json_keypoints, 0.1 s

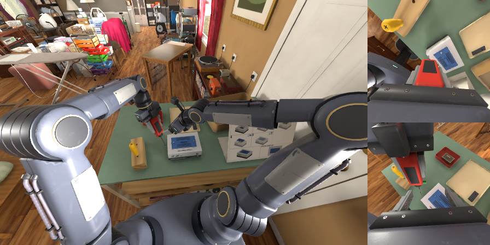R 436 -49 278, 46 43 -78, 69 -72 1, 84. L 459 26 268, -22 -20 -96, 66 -75 0, 42. Base. Camera 41 -11 737, 66 -16 -74, -24 -97 0
{"right": {"points": [381.1, -100.3, 371.0, 400.7, -11.2, 277.4, 472.1, -86.1, 278.3]}, "left": {"points": [484.8, 49.7, 382.7, 479.2, 2.9, 268.1, 438.1, 49.2, 267.9]}, "base": [0.0, 0.0, 0.000]}

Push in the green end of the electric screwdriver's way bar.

{"right": {"points": [381.6, -99.3, 370.2, 403.3, -8.6, 278.6, 473.4, -84.8, 278.4]}, "left": {"points": [505.9, 31.6, 380.2, 493.1, -12.6, 266.7, 460.3, 23.0, 266.8]}}
